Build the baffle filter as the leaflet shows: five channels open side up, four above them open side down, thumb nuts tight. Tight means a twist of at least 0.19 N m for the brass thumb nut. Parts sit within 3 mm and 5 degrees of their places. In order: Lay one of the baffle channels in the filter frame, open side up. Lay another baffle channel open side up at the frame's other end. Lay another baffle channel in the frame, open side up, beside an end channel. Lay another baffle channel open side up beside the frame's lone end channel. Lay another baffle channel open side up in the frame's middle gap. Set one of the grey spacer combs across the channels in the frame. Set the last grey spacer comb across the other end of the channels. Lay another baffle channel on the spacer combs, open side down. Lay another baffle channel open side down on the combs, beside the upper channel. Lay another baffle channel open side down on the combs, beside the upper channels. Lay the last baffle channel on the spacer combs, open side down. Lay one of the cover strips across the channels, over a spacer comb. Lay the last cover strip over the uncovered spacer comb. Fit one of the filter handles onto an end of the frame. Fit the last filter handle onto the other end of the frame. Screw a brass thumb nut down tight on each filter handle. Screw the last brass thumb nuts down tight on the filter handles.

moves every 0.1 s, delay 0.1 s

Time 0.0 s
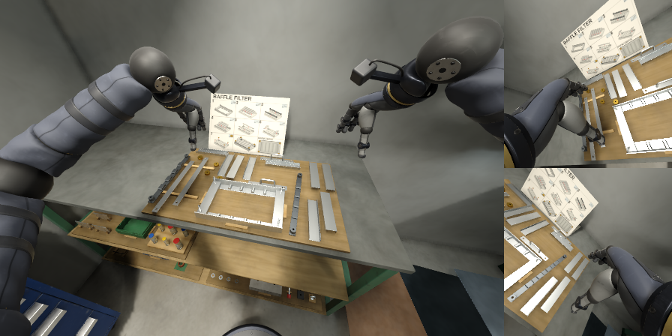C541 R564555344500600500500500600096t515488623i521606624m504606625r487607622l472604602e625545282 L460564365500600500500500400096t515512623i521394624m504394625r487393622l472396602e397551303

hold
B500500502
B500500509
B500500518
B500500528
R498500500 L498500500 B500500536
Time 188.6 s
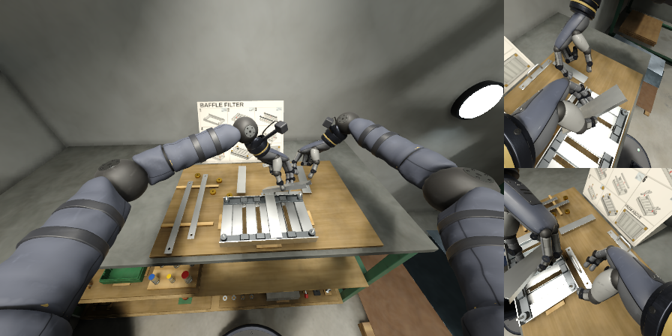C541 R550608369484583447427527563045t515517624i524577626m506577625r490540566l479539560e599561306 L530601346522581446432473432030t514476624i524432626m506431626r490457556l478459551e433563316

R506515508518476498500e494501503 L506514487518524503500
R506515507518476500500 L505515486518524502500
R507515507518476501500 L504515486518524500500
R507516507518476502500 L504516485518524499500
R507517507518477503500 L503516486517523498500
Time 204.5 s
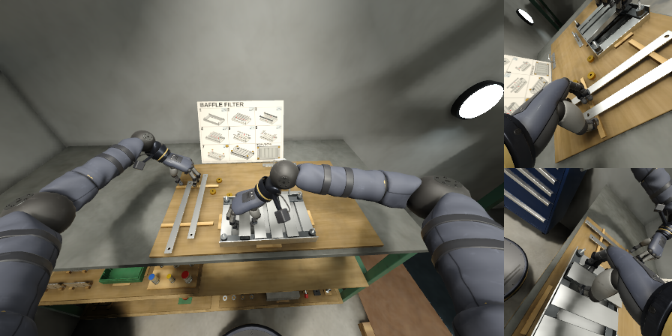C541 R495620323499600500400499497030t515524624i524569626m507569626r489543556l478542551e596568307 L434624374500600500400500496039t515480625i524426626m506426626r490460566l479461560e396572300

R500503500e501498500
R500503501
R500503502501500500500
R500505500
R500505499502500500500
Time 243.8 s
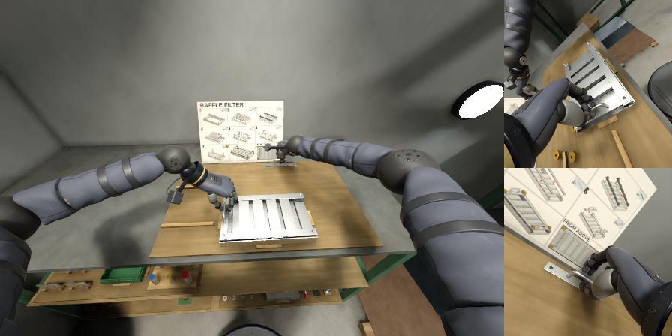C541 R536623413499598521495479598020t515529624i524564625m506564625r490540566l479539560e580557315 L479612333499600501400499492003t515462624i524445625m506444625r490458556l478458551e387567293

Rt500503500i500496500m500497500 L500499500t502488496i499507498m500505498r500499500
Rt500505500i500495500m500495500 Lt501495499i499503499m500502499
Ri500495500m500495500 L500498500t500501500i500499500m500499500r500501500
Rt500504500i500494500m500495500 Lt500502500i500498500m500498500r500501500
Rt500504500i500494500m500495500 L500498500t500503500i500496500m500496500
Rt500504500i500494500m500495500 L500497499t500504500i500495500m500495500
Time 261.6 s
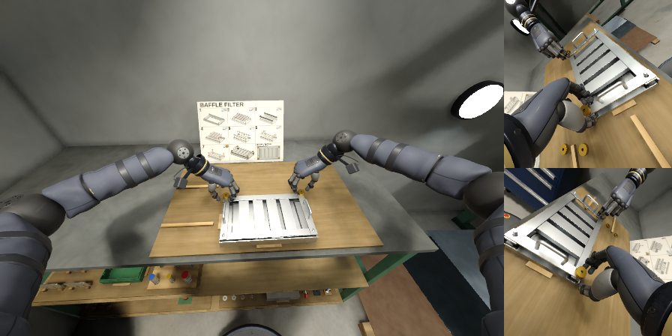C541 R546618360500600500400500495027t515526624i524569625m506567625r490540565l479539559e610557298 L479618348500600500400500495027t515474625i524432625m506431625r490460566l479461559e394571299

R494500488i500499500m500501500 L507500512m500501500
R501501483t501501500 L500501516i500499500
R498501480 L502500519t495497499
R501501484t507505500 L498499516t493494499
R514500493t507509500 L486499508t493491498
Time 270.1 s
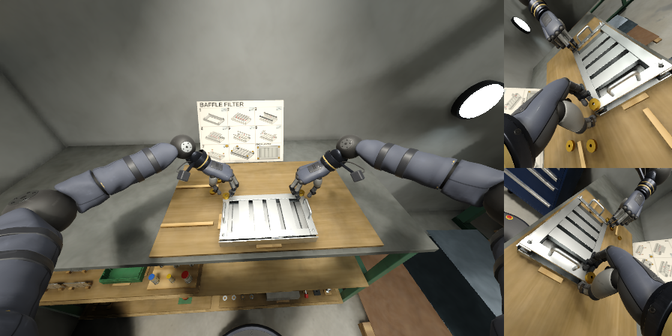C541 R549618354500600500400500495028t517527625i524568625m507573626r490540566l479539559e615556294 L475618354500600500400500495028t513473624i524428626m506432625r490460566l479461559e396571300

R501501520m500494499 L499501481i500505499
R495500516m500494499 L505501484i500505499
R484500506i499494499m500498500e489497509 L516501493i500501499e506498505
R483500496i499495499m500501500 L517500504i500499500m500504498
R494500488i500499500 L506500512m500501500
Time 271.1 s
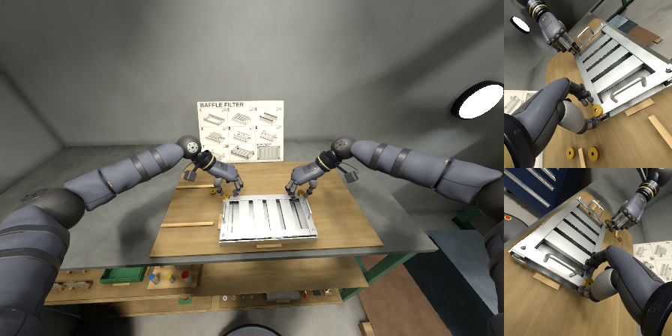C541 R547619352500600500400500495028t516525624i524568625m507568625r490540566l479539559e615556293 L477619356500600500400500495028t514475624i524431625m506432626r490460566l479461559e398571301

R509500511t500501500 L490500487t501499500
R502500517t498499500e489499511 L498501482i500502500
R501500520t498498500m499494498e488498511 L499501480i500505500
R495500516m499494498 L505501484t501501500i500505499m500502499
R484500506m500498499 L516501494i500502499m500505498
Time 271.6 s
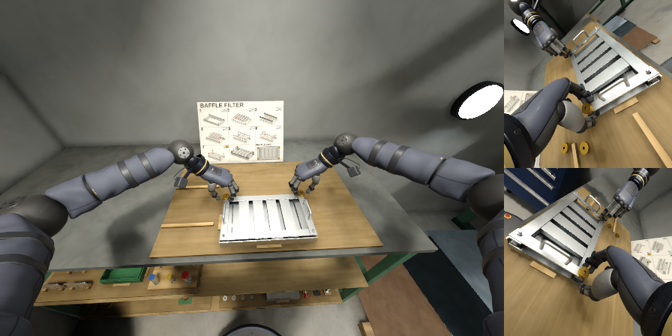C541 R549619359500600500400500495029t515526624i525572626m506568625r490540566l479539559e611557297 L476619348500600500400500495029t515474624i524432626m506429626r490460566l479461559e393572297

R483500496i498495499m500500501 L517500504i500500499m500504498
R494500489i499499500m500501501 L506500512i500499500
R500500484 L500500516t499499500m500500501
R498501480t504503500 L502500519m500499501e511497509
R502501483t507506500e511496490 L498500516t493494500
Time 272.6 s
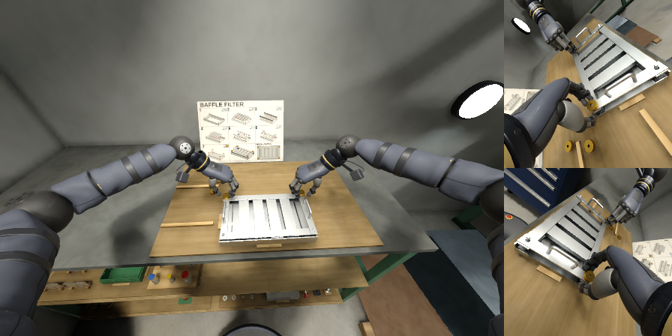C541 R549618356500600500400500494029t516527625i524569626m506572626r490540566l479539559e614556295 L476618352500600501400500495029t514474624i524429626m506430626r490460566l479461559e395571299

R496501516m500495499 L505502484
R484501506m500499499 L516501494i500501500m501506499
R482500496i500495499 L518500504m500505499
R494500488i500499500m500501500e505495496 L507500512m500501500
R501500483 L500500516
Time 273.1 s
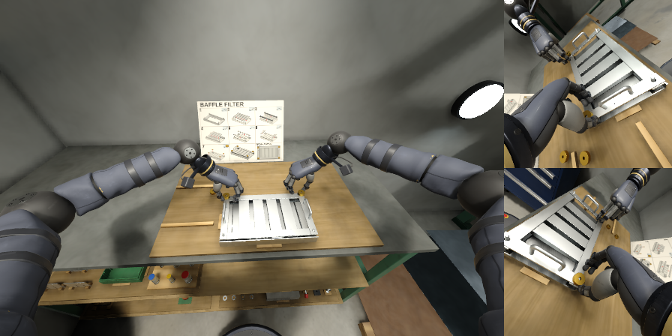C541 R544619357500600500400500495030t511523625i524567625m506568625r490540566l479539559e611556298 L480619350499600499400499495030t519477625i524432626m506433625r490460566l479461559e397571300

R498500480i500501500 L501500519m500499500
R502501484t507506499 L498500516t493495499
R514500493t507510499 L486500508t492491499
R519500499t503507499 L481500501t496493499e489498493
R511500499t499501500 Lt500499500e492497495
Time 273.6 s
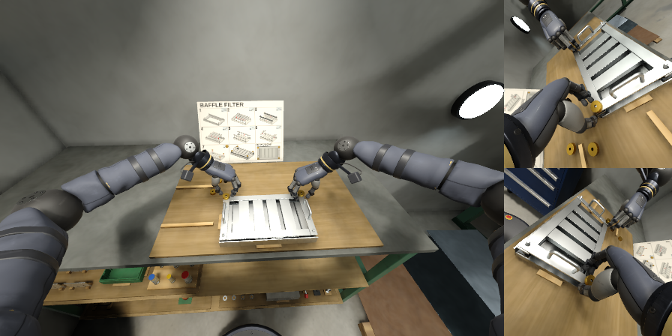C541 R549619352500600500400500495028t517527624i523568625m506571626r490540566l479539559e616556292 L475619356500600500400500495028t513474624i524430626m506432626r490460566l479461559e397571300

Rt498499500 L496500499t502501500
Rt498498500m500495499
Li499506499
R500500504m500493498 L500500495i499507499
R499500512 L501500488i499508498
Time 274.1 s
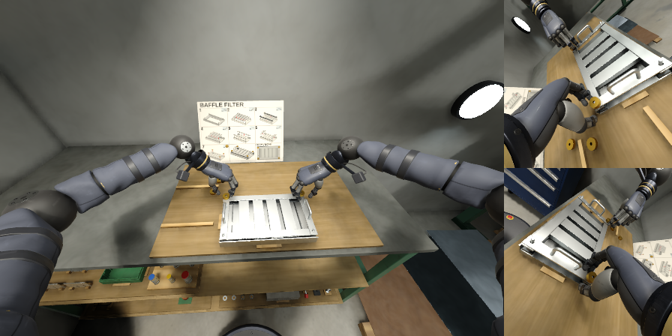C541 R549619352500600500400500495030t515525624i523568625m507572626r490540566l479539559e616556293 L475618355500600500400500495029t515474624i523428626m506432626r490460566l479461559e396571300

R500501518m499492498 L500501482i500508498
R501501521m499491497e487499512 L498501480i500508498
R496500516 L504501484i500507498
R484499507i499495499 L516501494i500501500m500505498
R483500496i499495499m500503501 L518500504i500497501m500505498
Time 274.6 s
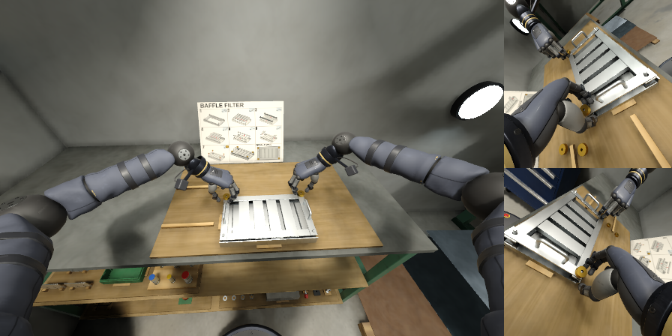C541 R546620360500600500400500495026t515525624i524569625m506564623r490540566l479539559e610557299 L479619348500600500400500495026t515474624i523436624m506431625r490460566l479461559e395572299

R494500488i500499500m500504502 L507499512i500496501m500501499
R501500483m500504502 L499499516i500497501m500500501
R498500480t504503500 L501499519m500499501
R501500484t507505500 L497499517t492496499
R514501492t509510500 L485500509t491492499
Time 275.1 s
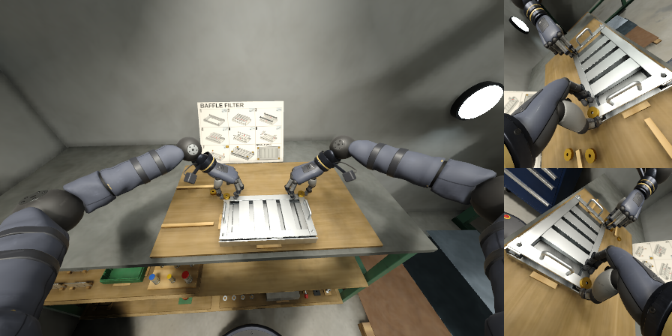C541 R545619352500600500400500495033t513520625i524568625m506568625r490540566l479539559e614557295 L480619356500600500400500495032t517479625i524432626m506432625r490460566l479461559e399572302

R518500503t505510499e507498493 L482501497t495493499
R509499511t501502500e496498504 L491500487t500499500e487497492
R501499518t498499500 L498499482t502501500
R500500521m500495498 L498500481i500506499
R495501516t498498500m500496498 L505502484i500505499
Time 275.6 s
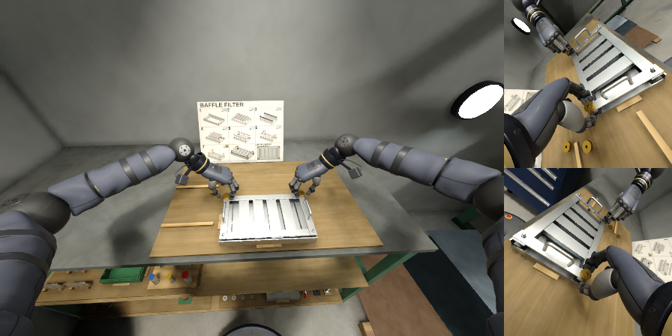C541 R549619358500600500400500495029t516526624i525572626m506569626r490540566l479539559e612557296 L475618350500600501400500495030t514474624i524431626m506426627r490460566l479461559e393571298

R484500505m500499500 L516501493i500501499m501507498
R483500495i499497499 L517500504i500499500
R494500488m500501501 L506499512m500501499
R501500484i500501500 L500499516m500499500
R498500480t504502500e511495490 L502499519e505500503
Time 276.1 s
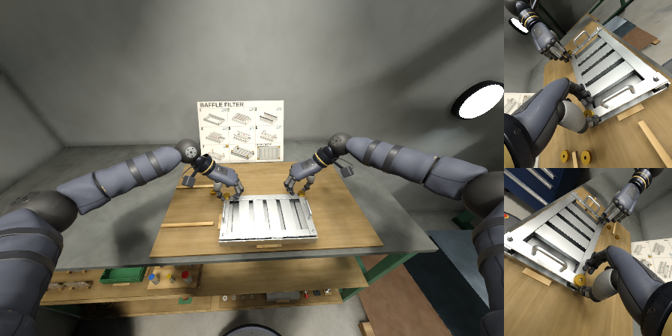C541 R545619356500600500400501495031t508522624i523567625m506568626r490540566l479539559e612557297 L480619352499600499400499495030t520478625i524432625m506432625r490460566l479461559e398571301

R502500483t508504500 L498499515t494497499e506497505
R514501490t513508500 L485499507t494494499
R517500499t513511499 L482499496t497495499
R509499509t504505499 L490500487t500499500
R501499517t499500500m500498499 L497500482
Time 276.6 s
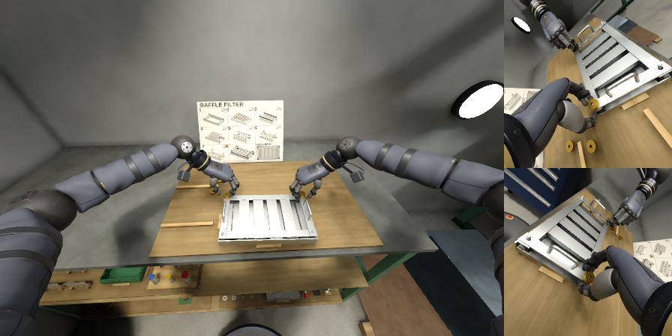C541 R549619354500600500400500495028t518527624i524569625m507572626r490540566l479539559e615556294 L476618354500600500400500495030t513474624i524427626m506431625r490460566l479461559e396571300

R500500521t497498500i500499500 L497501480i500507499
R494500515t497498501 L504502483t501501500i500506499m500505499
R483500504 L515501492i500502500m500508499
R482499494 L517500503i500499500m500507498
R494500488 L507500512m500501499
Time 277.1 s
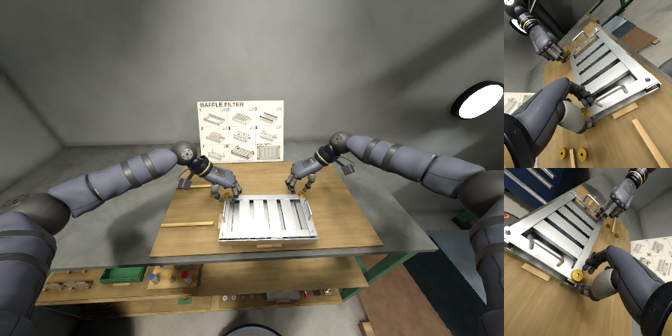C541 R545619359500600500400500495028t515525625i524568625m506568625r490540566l479539559e610557299 L480619349500600500400500495027t515475624i524433625m506433625r490460566l479461559e396571300

R501500484 L500500516m500499500
R499500480e512495489 L502499518t499499500
R502500482t508502500 L498498514t497497500
R515500489t514505500 L485498506t497494499
R517500497t516509499 L482499495t499496500
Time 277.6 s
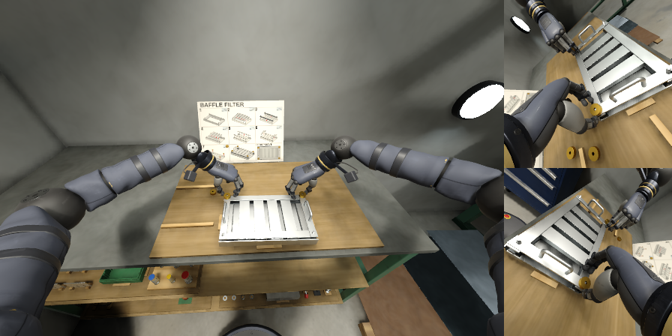C541 R547619352500600500400500494031t513522625i524568625m506568625r490540566l479539559e615556293 L477619356500600500400500495028t515475624i524432625m506432625r490460566l479461559e398572301

R507499510t506505499 L492499486t500499500
R497500513t499501500 L501501486
R494500508t497499501 L504501493i499506499
R496500502500491500500 L504501497500491500500e496497498
R498500499501474500500t498499500e481502516 L502500498500474500500i500502500m501503500e487492492
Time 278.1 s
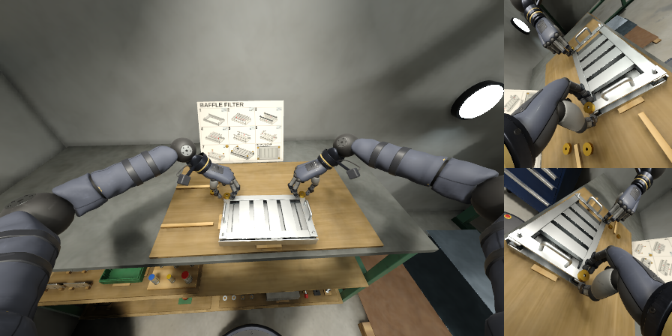C541 R548619356500600500401500490027t516526625i524568625m506568625r490540566l479539559e612557296 L477619352500600500401500489027t515474624i523432625m506431625r490460566l479461559e395571299

R499499499500462500500 L500499499500462500500t500501500i500499500
R499499500500458500500 L499500500500459500500e489498491
R499500500500459500500 L499500500500459500500m500503499e495514492
R500500500500470500500 L500500500500469499500e501520495
R500500500499486499500 L500499500501485499500
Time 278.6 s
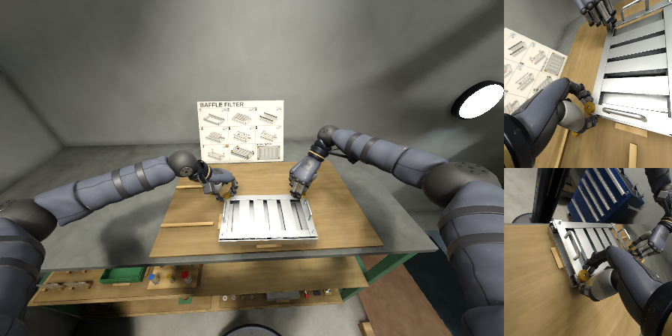C541 R547619356499600500429500429028t515525624i523569626m506568625r490540566l479539559e597558307 L477619352500600500430500429029t515475624i524431625m507431626r490460566l479461559e391574294

R501500499 Li500501500m499503498
hold
Lt500499500i500500501m499503499
R503500498500501500500t500505500i501499500m500495500 L501500500499502500500t500495500i500499500m500500501
R504499496500503500500 L502499501499503500500m500499500
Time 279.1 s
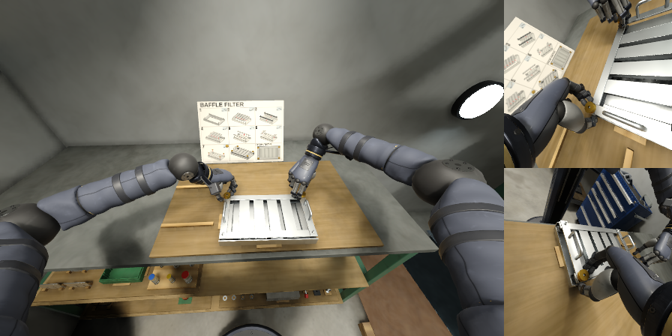C541 R547619355500600500431499427028t515526624i523570626m506567625r490540566l479539559e596558308 L477619352500600500431500427028t515474624i524430626m506432625r490460566l479461559e391574294

R504499496m500495500 L503499501500503501500t500495500m500499500
Rt500499500m500495500 Lt500496500
Rt501504499i499497499m500498499 L501499500500500500500t500501500
Rt502513496i499493498m500494497r500500498l500500498 Lt501494498i500504499m500503499r500500499l500500499
Rt503522493i498489497m499490495r500500497 Lt502485495i499508498m500507498r500500497l500500498
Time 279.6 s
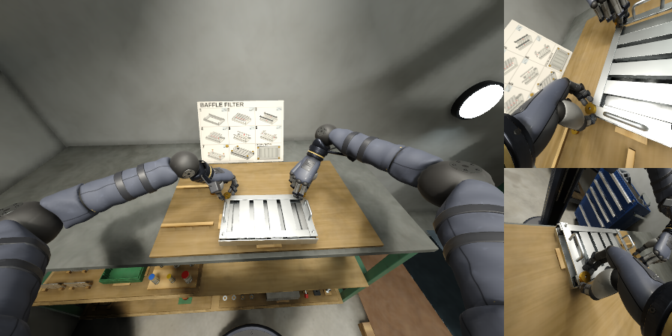C541 R548619355500600500430500429021t515529624i523566625m506563625r490540566l479539559e598558307 L478618353500600500430500429024t514471624i524430625m506431625r490460566l479461559e392574295

R501500499t503525491i499489497m499488495l501500497 L501500500t503476491i499512497m500511496l501500497
R501499499500505500500r500500497 L501499500500505500500t503476491r500500497
R501499499500512500500r500500497l501501498 L501499500500511500500i499509498m500509497r500500497l501499497
R501499499500516500500l500500498 L502499500500516499500r500500497
R500499499501517500500r499500497l500500498e515496491 L502499500500517499500r500500497l500500498
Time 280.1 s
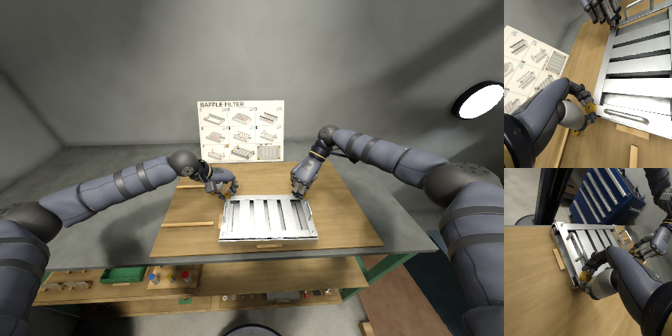C541 R548619355500600500420500440017t513531623i524564624m506563625r491540561l479540555e602558305 L478618353500600500420500439018t516468624i524434625m506436624r490460561l479460555e392574295

R500499499501517500500 L502499499500517500500i498510497r500500497l500500498
R500499499500517500500t506523492m500488495r500500497l500501498 L502499499500518500500t499477491m500507497l500500498
R500499499500513500500 L503499499500514500500
Li499510497r499499498l500499498
Rt508523492r500501498l500501498
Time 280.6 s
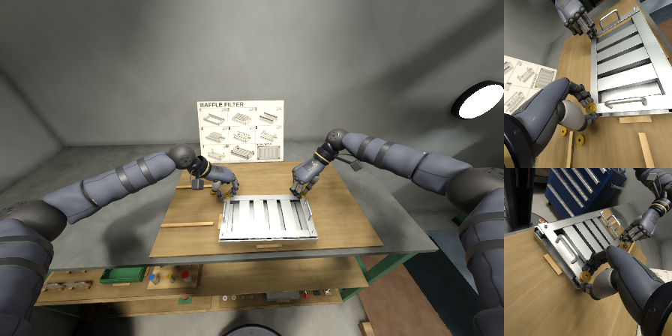C541 R548619354501600500408501460017t512531624i524563624m506563625r490540558l479541553e607558301 L477618353499600500408499460018t517468624i523434625m506436624r490460558l479460553e393574296

L502499499500501499500
Lt498477491r500498499l500499499
Rr499502499
hold
R500499499500505500500 L502499499500505500500
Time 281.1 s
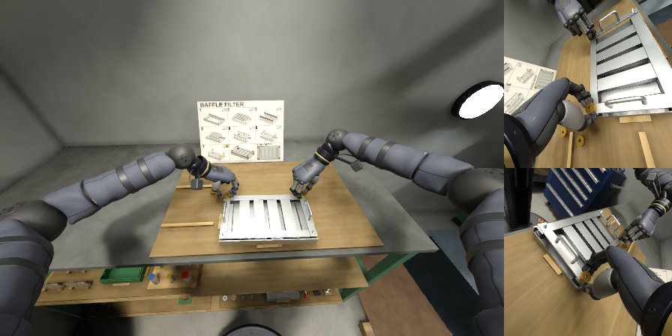C541 R548619354500600500408500460017t512531624i524564624m506563625r490542556l478541551e607558301 L478618353500600500408500460018t516468624i523434625m506436624r490458556l478459551e393574296

R500499499500512500500 L502499499500512500500
R500499499500516501500t508524491 L502499499500516500500
R501499499500517501500e514496488 L502499499500517500500
R500499499500517500500 L502499498500518500500
R500499499500517500500t509523491i498491497 L502499498500518500500t497478491r500499499
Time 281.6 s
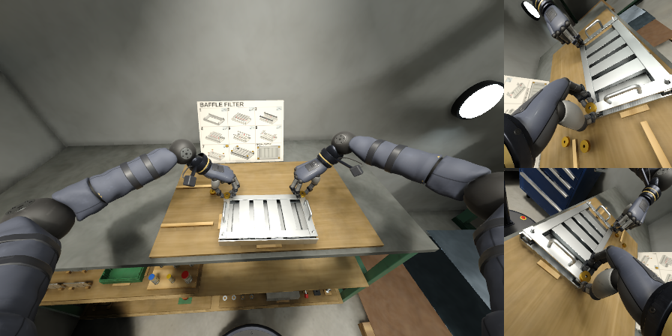C541 R548618354500600500401500486017t512531624i524564624m506563625r490543556l478541551e613556296 L477618353500600500401500486018t516468624i523434625m506436624r490458556l478459551e396575298

R500499499500513500500 L502499498500514499500e507499505
R500499499501507500500 L502499498
L502499498500502500500
hold
R500499499500500500500
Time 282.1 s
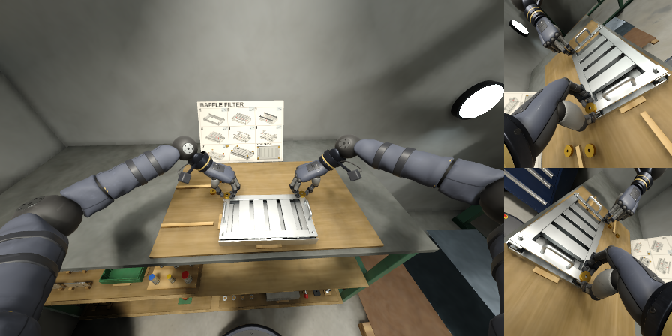C541 R548619354500600500400500498017t513531623i524564624m506563625r490543556l478541551e615556294 L477618353500600500400500497018t516468623i523434625m506436624r490457556l478459551e398575300

R500499499500504500500t510523491m499488494 L502499498500505500500
R500499499500512500500 L502499498500512500500
R500499499500516500500 L502499498500517500500
R500499499500517500500 L502499498500518500500
R500499499500518500500e508491492 L502499498500518500500e508500504
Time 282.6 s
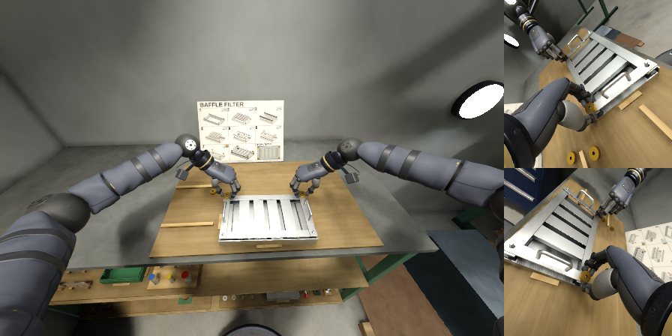C541 R548619354500600500402500518017t513531623i524564624m506562624r490543556l478541551e618555291 L477618353500600500402500517018t516468623i523434625m506436624r490457556l478459551e402575302

R500499499500518500500 L502499498500518500500
R499499499500513500500 L501499498500514500500t496478492
hold
Rt511524491i497490497m500489495
R500499499501501500500 L501499498
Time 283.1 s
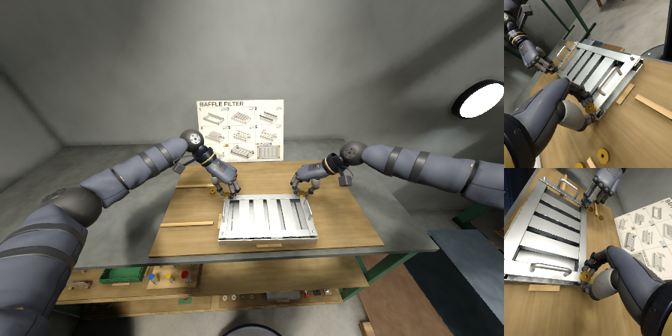C541 R548618354500600500406500535017t513531623i524563624m506562624r490543556l478541551e620551289 L477618353500600500406500534018t516468624i523434624m506436624r490457556l478459551e405574305

hold
hold
R500499499500505500500 L501499498499506500500
R500499499500512500500 L501499498499513500500t495478491
R500499499500516500500 L502499498500517500500
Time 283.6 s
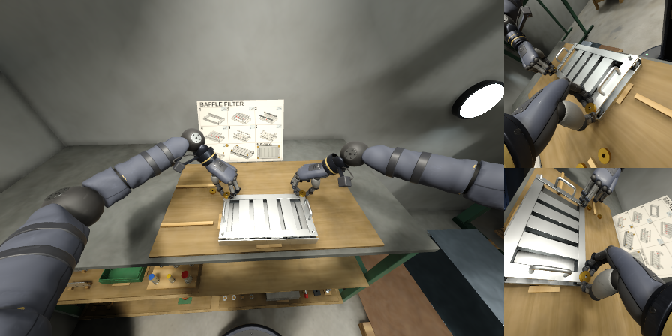C541 R548618354500600500409500542017t513531623i523564625m506562624r490543556l478541551e621550287 L478618353500600500409500542018t516468624i523434624m506436624r490457556l478459551e408574306

R499499498500517500500 L501499498500518500500
R499499498500518500500t512524491m500491496 L501499498500518500500
R499499498500518500500e500487498 L501499498500518500500e517493508
R499499498500513500500 L501499498500514500500t493478491i500509497m500507498
R498499497500506500500
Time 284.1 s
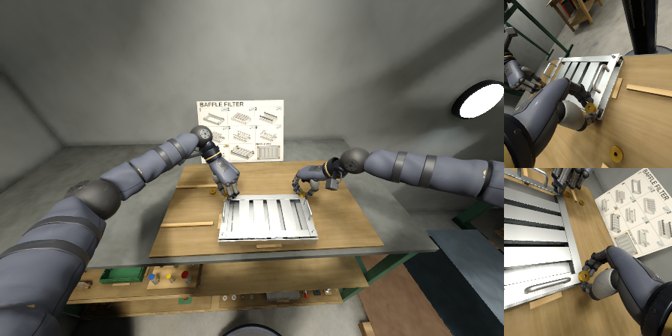C541 R549619355500600500425500567015t512532623i523564625m506559623r490543556l478541551e621547286 L477619353500600500425500566017t517468624i523434624m506436624r490457556l478459551e415573310

Rt514523491i498488496m499493497
hold
Rt512522492m500494498 Lt495479492i499508498
Rt507511497i499494498m500498499 Lt496490497i499504499m501503499
Rt500499500i501500500m501501500 Lt500501500i500499500m500499500
Rt500498500i500502500m500502500 Lt499502500i500498500m500498500
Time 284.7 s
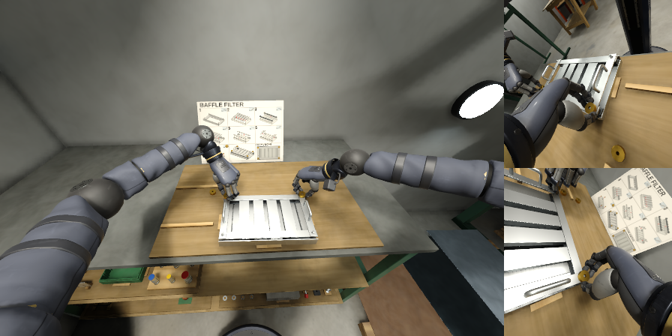C541 R549619355500600500426500568016t511531623i523565625m506560623r490543556l478541551e621546286 L477619353500600500426500567019t518469624i524434624m505436624r490457556l478459551e416573310

Rt501497500i500503500m500503500 Lt499502500i500497500m500497500
Rt502497500i499504500m500504500 Lt498501500
Ri500502500 L500499499500501500500i500501500
Rt501498500i500499500
Rt500499500 Lt499500499
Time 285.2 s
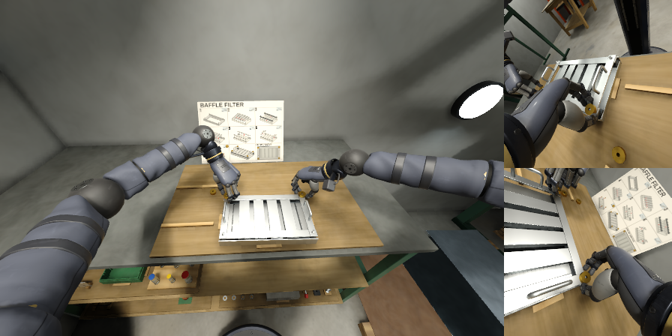C541 R548619354500600500426500568025t512527623i523568625m506565624r490543556l478541551e622546286 L478618353500600500427500568024t517472624i524433624m505433624r490457556l478459551e416573310

R500500500500492500500 L500500500500492500500i500501500
R500500500500480499500 L500500500500479500500t499499499
R500500500500472499500e498525505 L500500499500471500500
R499500500500466500500 L499500499500466500500
R501501500500458500500t501499500i500501500m500502500r500499502l500499501e487531514 L500500500501459500500
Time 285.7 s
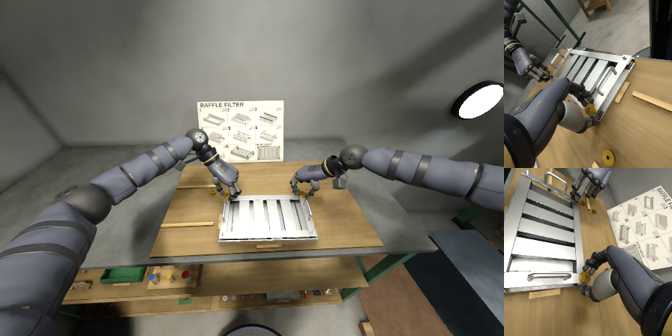C541 R548619354501600500406501535024t512526623i523567625m506565624r490543556l478541551e620554288 L478619353499600500406500534024t516472623i524434624m505433624r490457556l478459551e406575305

R501500500500452500500 L500500499501453500500e464498478
R500501500499452500500 L499500499500453499500t501498500
R499499501500455500500r500500502l501500502 L499499499500455499500
R500500500500456500500m500501501 L500500499500456500500t501499500
R501500500500457499500t501499500i500501500m500502501r500500504l501499505e464499526 L501500499501457500500e495514491
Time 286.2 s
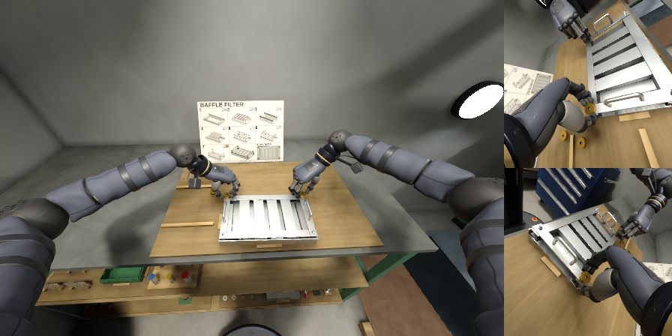C541 R548619354499600500412499452027t513525623i523568625m506567624r490542559l478541553e606562302 L478618353499600500412499452022t516471623i524434624m505433624r490457556l478459551e392573296

R501500501500468499500t502499501r500500504 L501499500501468499500t500501500e501523493
R500499501500486499500l500500503 L500500501500485499500
Rr500500502l500500502
Rr500500502l500500502
Rm501501501l501499502
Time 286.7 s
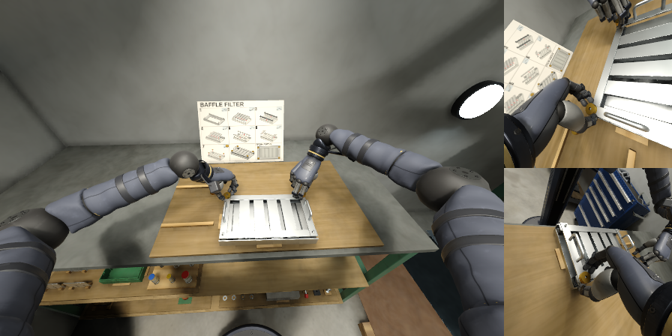C541 R548618354500600500429500429029t515524624i523569625m506568625r490542563l478540558e598561306 L478618353500600500430500429024t516472624i524434624m505433624r490457556l478459551e392578294

Rl500500501
Rr500499501l500500501 Lt500499500
Ri501501501l500500501 L499500499
Rr500499501
hold
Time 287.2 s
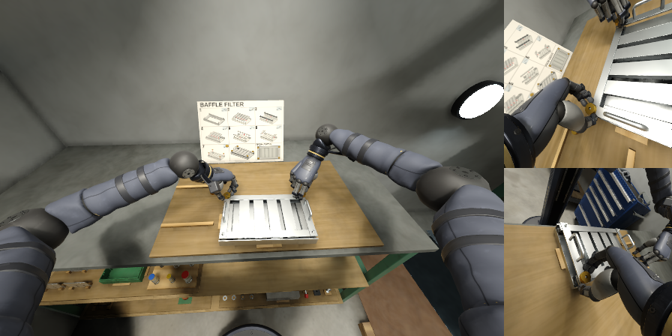C541 R548618354500600500429500429030t515524624i524570626m507569626r490540565l478539560e598561306 L478618353500600500430500429023t516471624i524434624m505433624r490457556l478459551e392578294

hold
Rt500505500i500494500m500494500 Lt499498501i499502501m501503501r500503510l501502509
Ri500493500 L500500500
Rt500505500i500493500m500494500 Lt499498501i499500501m501503501r500502509
Rt500505500i500493499m500499499 Lt500499500m501500500
Rt501505498i499496498m499496498 Lt501489497i499505499m500504498r500499499l500500499
